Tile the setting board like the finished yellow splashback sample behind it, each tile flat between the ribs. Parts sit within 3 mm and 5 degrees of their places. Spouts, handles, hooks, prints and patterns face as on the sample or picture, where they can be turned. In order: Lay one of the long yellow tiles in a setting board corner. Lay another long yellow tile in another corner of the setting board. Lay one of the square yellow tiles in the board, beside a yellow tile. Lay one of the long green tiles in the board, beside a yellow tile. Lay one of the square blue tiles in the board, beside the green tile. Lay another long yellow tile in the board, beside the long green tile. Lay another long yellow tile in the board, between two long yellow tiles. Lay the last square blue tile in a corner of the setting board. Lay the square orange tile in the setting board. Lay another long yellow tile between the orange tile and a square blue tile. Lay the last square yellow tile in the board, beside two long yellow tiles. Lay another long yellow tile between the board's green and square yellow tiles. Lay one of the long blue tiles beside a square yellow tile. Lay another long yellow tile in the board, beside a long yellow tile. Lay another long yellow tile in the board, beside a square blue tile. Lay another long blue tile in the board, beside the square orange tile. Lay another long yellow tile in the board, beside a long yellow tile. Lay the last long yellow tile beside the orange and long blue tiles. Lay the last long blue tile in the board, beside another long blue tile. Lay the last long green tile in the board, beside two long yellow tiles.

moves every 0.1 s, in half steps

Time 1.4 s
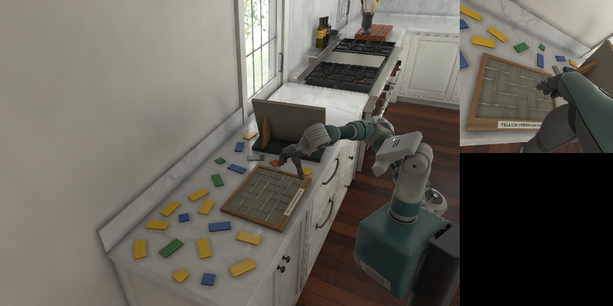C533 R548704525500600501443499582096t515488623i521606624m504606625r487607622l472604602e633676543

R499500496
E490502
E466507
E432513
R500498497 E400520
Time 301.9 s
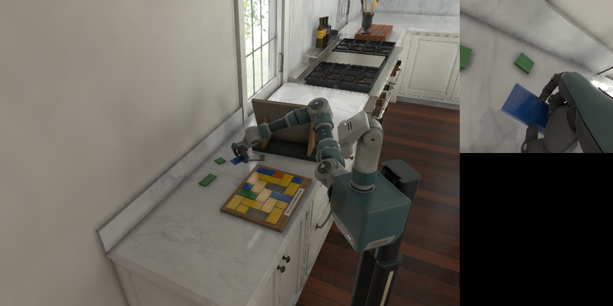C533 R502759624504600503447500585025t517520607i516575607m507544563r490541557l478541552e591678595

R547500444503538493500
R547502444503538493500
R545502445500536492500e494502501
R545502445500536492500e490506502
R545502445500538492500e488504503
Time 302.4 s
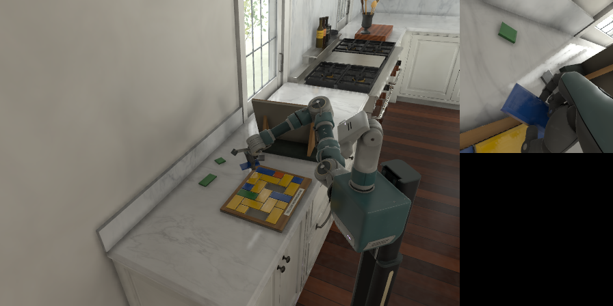C533 R514759610510599503478499598025t517520607i516575607m506545563r490542556l478542551e591676594

R547502444500538492500e488506503
R547500446498536492500e488508503
R547500444498536490500e484510504
R547502444498536490500e484510504
R545504445496538493500e486512503
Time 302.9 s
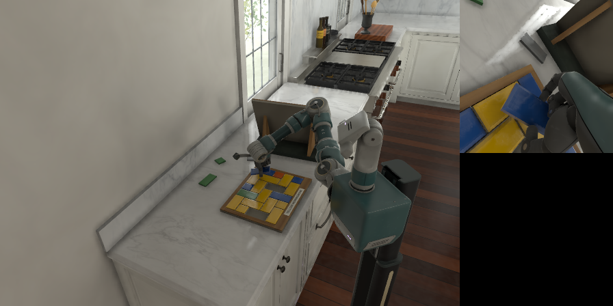C533 R527759597517599499512499599025t517520607i516575607m506545563r490542556l478542551e588677595

R545502447496538493500
R545500447496536493500
R545504447496534493500e487494499
R542510451496532493500e483492498
R532520462496526493500e482502500
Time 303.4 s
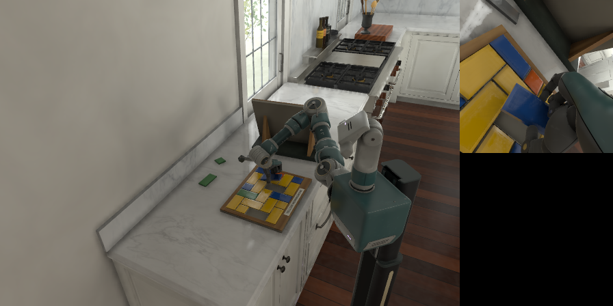C533 R539760583520598491543499590025t517520607i516575607m506545563r490542556l478542551e586677595

R517530478497516497500
R508528488498508498500
hold
hold
R502498498
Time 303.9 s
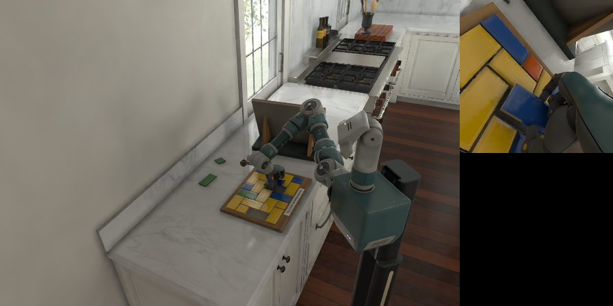C533 R541765580521597488550500587025t517520607i516575607m506545563r490542556l478542551e583679595

hold
R502504498
R503514495502498500500
R505520495
R503518495
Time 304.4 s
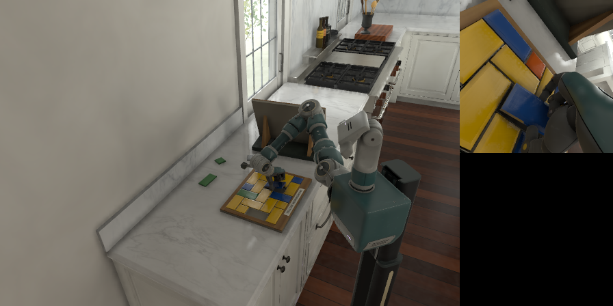C533 R542768580521597489549499587025t517520607i516575607m506545563r490542556l478542551e582680595

R500514498
R498510498
R498504500
hold
hold
Rt500507498i501492498
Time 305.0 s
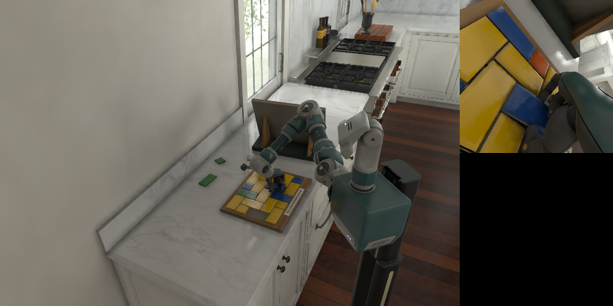C533 R541770580521597489549499587025t516520607i516575607m506545563r490542556l478542551e580681596

R500498498t500501500i500499500
R500496498t499499500i500501500
R500494498t499499501i500502500
R502492498t499498501i500502500
R502488498t500497502i499502502
R500476498t500496502i499502503m500499504r500500503l500499503
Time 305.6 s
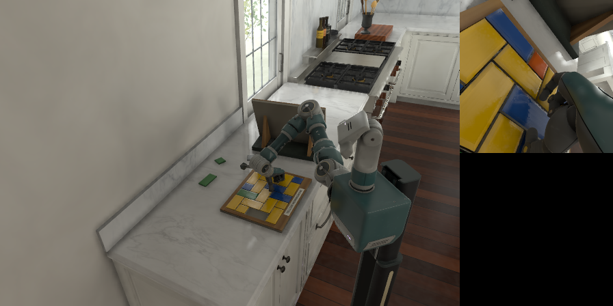C533 R541768580521597489549499587030t515517608i516579608m506545563r490542556l478542551e581680595

R496464499500496500500m500499506r500499504
R479456505500488502500m500500506r500497504l501498506
R460460511501478504500m500500506r500499505e495486495
R442474517503470505500m500500505r500500504l500500503e481494496
R433490520503464505500m500500504r500501503l500500502
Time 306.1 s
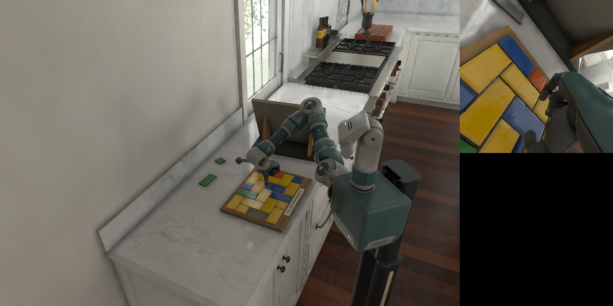C533 R533759583520598493536499593033t515514610i515580611m506544572r490540563l479540557e581677595

R429496520501462506500r500500502l500500502
R429498522502462508500r500500502
R429498522502462508500
R429498522502462508500
R429500522500462508500
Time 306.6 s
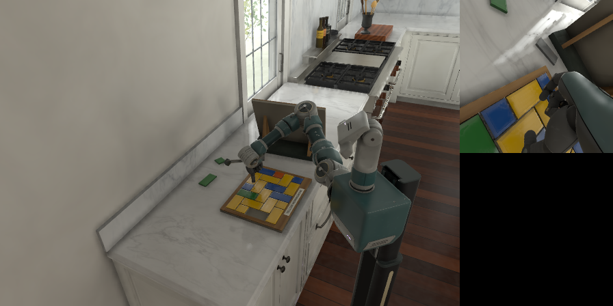C533 R513759589517599500502499600033t515514610i515580611m506544574r490541566l478540559e576681595

R431500522500462508500
R431498522500462508500
R429498522500462508500
R429498522498462509500
R432498524497464507500
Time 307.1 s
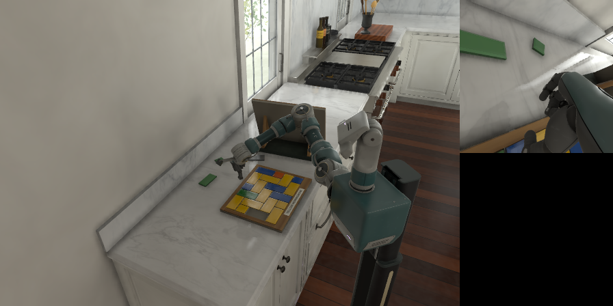C533 R494759596510599504467500594033t515514610i515580611m506544574r490541566l478540559e573684596

R432498524497464507500
R429498522498462509500
R429498522498462509500
R431498522495462507500
R432498524495462507500
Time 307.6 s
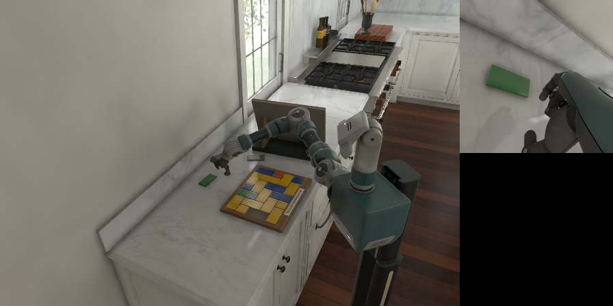C533 R474759602505600503437500578033t515514610i515580611m506544574r490541566l478540559e568689596

R432498524495462507500
R435504521495466507500
R443510519497470505500
R462520513497478505500
R481526504499488504500
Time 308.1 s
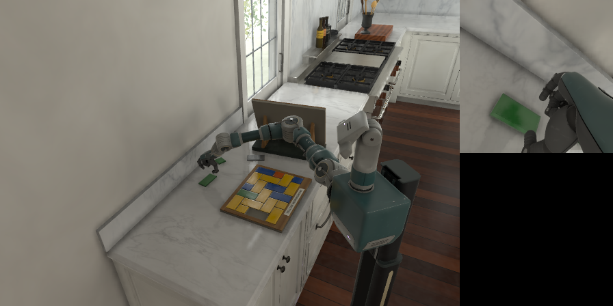C533 R458762608501600500417501556033t515514610i515580611m506544574r490541566l478540559e561699595

R494518501500496502500
hold
hold
R503498497
R503504497
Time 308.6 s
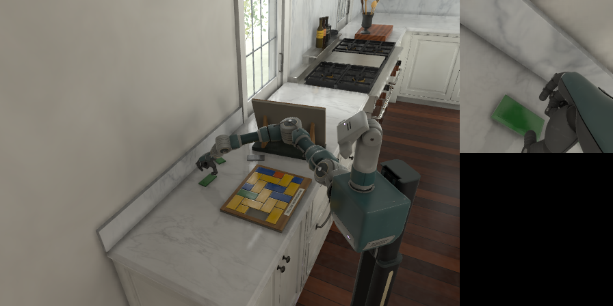C533 R457765608500600500416500555033t515514610i515580611m506544574r490541566l478540559e560700595

R503526497500502500500
R503548497500504500500
R502552498500504500500
R502542498500504500500
R503526497
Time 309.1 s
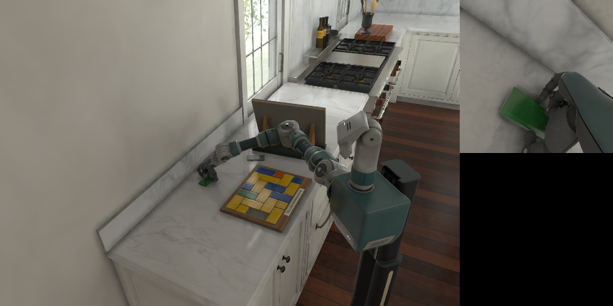C533 R457776608500600500418500557033t515514610i515580611m506544574r490541566l478540559e558703594

R503514497
R503506497
R503504497i500501500
hold
Rt500499500
Rt501502497i501498497
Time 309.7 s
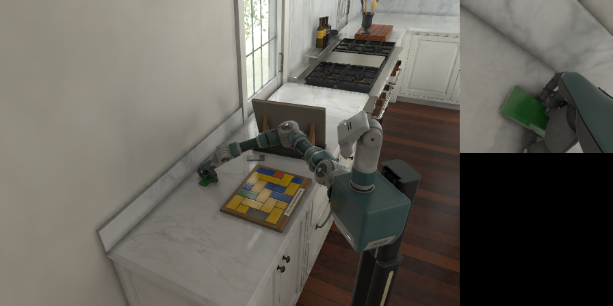C533 R457776608500600500418500557033t516514609i515580610m506544574r490541566l478540559e558704594

Rt501505497i501495497
Ri501495498
Rt500504500i500495500
Rt500503500i500498500
Rt500508498i501493498m500500498r500500498l501500498
Rt501513497i502488496m500500497r500500497
Rt501514496i502486495m500500497l501500497
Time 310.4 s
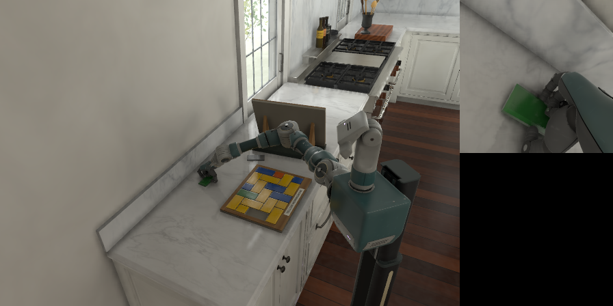C533 R457777608500600500418500557025t516519606i516575607m506544572r490541564l479540558e558704594

R503494497t501514496i502485495m500500497r500500497
R503480497m500500497r500500497l500500498
R502462498m500500497r500500497l500500498
R505440495500502502500m500500497r500500497l500500498
R508426490502508500500
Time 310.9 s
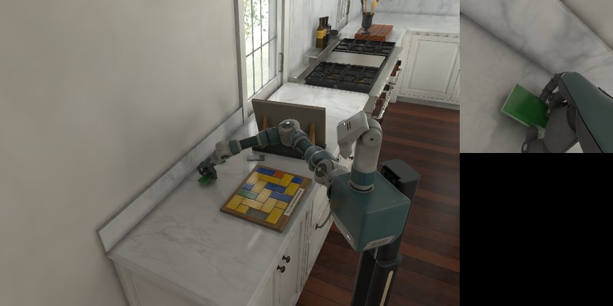C533 R457770608500600500418500558025t516520607i516575607m507544567r491540560l479540554e559701595

R515430478502518498500m500500497r500501497l500501498
R523448466503528495500
R528474459503534495500
R529490456503536495500m500501498r499501499l500501498
R532498454503536495500
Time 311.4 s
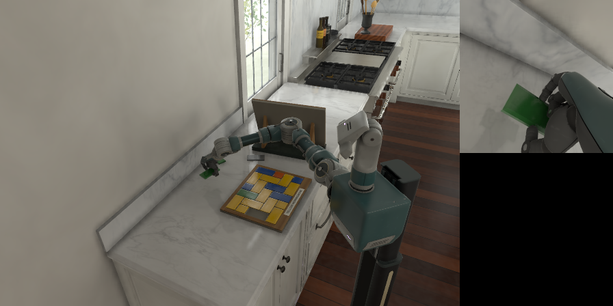C533 R463759600503600503435500576025t516520607i516575607m507544564r490541557l479541552e560700595

R536500451505536493500
R541500446503536493500r500501499
R546500442503536493500
R549500437503536493500
R553500435502536491500
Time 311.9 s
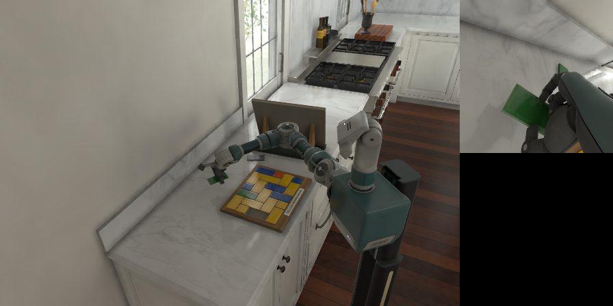C533 R473759586508600504464499593026t516520607i516575607m507545563r490543556l478542551e556705593

R557500434500536492500
R555500436500534492500
R542500451501524494500
R525500468499514496500e488506494
R517500478499510496500e492486500
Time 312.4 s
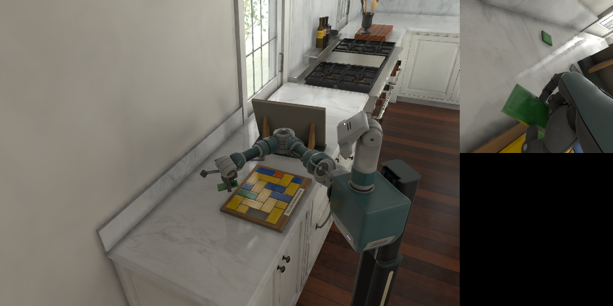C533 R485759572513599502489500599026t516520607i516575607m507545563r490543556l478542551e551710591

R518500479499510496500e492480500
R516498480500510498500e492480500
R518498479500508498500
R518498479500508498500
R518500479500510498500
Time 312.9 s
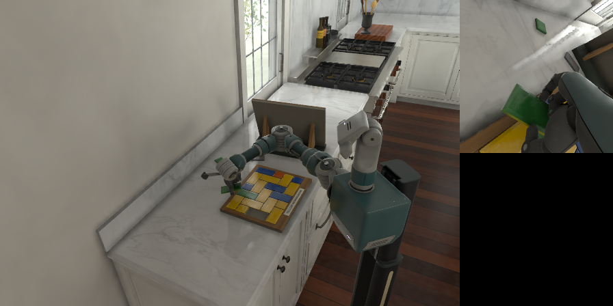C533 R489759567515599501497500600026t516520607i516575607m507545563r490543556l478542551e549706590

R519496477500512498500
R523498474500512498500
R523496474500512498500
R525498474499512496500
R525498474499514496500
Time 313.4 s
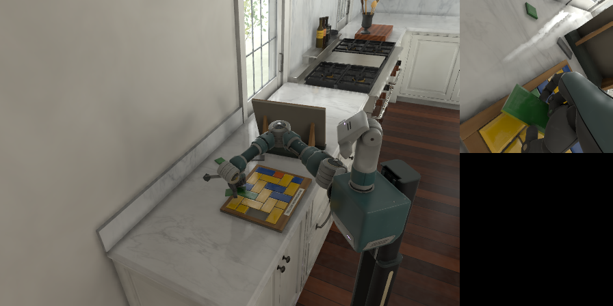C533 R494759561517599498508500600026t517520607i516575607m507545563r490543556l478542551e546699589

R534498461499520496500e485464487
R549498444501528496500e478462485
R559496433501534494500e476472483
R562498430498536492500e476484483
R559504433497534495500
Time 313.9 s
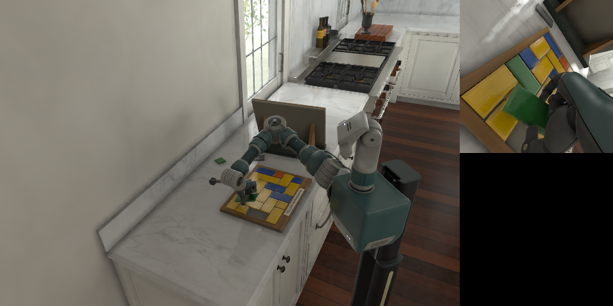C533 R507759547520598493534499594026t517520607i516575607m507545563r490543556l478542551e540691585

R556510438497530495500
R543520453497524495500
R524528472497514497500
R511524485498506498500
hold
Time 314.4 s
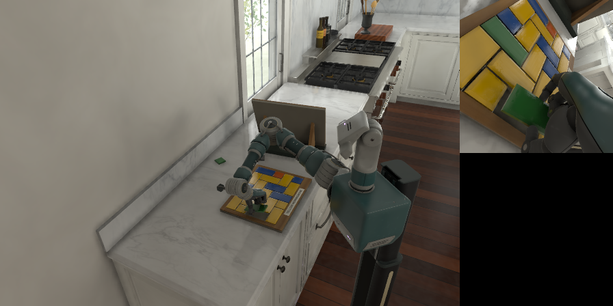C533 R516764537521597488550500587026t517520607i516575607m507545563r490543556l478542551e536692582

R503502497
hold
hold
hold
R502510498
R503520497
